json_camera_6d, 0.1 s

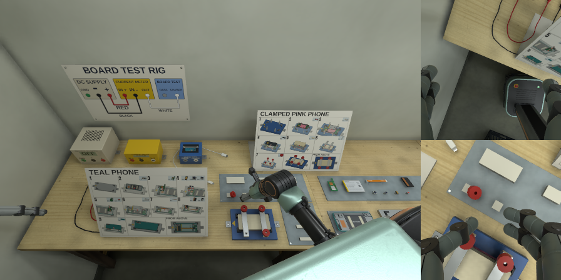R 157 215 797, -21 36 91, 84 -40 35, 31, tips 0 -25 145, 12 24 146, -12 24 147. L -524 212 509, -6 52 85, 94 -26 22, 126, tips 0 75 145, 12 -74 147, -12 -74 147. Base. Head -20 49. Camera 833, 0 -65 -76
{"right": {"position": [0.157, 0.215, 0.797], "rotation": [-0.495, -0.841, 0.220, 0.843, -0.404, 0.355], "gripper": 0.031, "thumb": [0.000, -0.025, 0.145], "index": [0.012, 0.024, 0.146], "middle": [-0.012, 0.024, 0.147]}, "left": {"position": [-0.524, 0.212, 0.509], "rotation": [-0.335, -0.815, 0.473, 0.940, -0.257, 0.222], "gripper": 0.126, "thumb": [0.000, 0.075, 0.145], "index": [0.012, -0.074, 0.147], "middle": [-0.012, -0.074, 0.147]}, "base": [0.000, 0.000, 0.000], "head": [-0.347, 0.856]}

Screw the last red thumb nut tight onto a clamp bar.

{"right": {"position": [0.148, 0.208, 0.804], "rotation": [-0.627, -0.776, 0.068, 0.707, -0.531, 0.468], "gripper": 0.031, "thumb": [0.000, -0.025, 0.145], "index": [0.012, 0.024, 0.147], "middle": [-0.012, 0.023, 0.147]}, "left": {"position": [-0.524, 0.212, 0.508], "rotation": [-0.335, -0.815, 0.474, 0.940, -0.258, 0.221], "gripper": 0.126, "thumb": [0.000, 0.075, 0.145], "index": [0.012, -0.074, 0.147], "middle": [-0.012, -0.074, 0.147]}, "base": [0.000, 0.000, 0.000], "head": [-0.345, 0.857]}
